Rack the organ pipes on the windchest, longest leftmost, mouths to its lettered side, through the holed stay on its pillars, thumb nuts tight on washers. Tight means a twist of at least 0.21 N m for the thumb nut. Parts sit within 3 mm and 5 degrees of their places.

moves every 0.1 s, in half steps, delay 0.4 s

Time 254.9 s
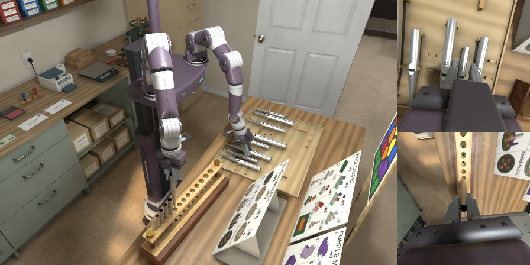C540 R476710431497600494591500458018e466602482 L569772532537590479451500413029e537653560

R500558504 L496540500
R500572502500500500500 L498540500
R498576502 L498534504
R498566502 L498524504
R498548504
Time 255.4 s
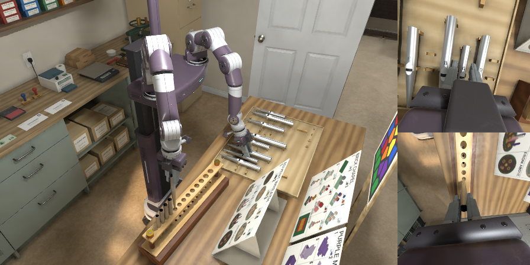C540 R476715431497600494591500457018e467606479 L568777532537590479451500413029e537659560

R499532506 L498502502
R498520504
R498516504
R498508502
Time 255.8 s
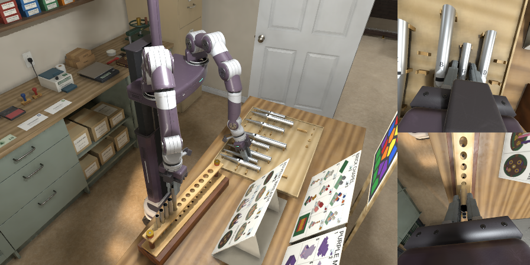C540 R476729431497600495590500457018e468614474 L568783532537590479451500413029e537664560

hold
hold
hold
hold
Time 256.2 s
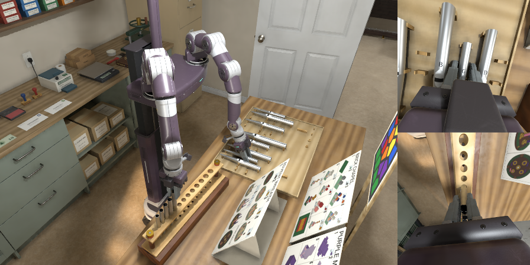C540 R476735431498600494591500458018e469619472 L568784532537590479451500413029e537664560

L500498504
hold
L500498504
hold
hold
R500500504
R500504504500500500517 L498498502500498500483
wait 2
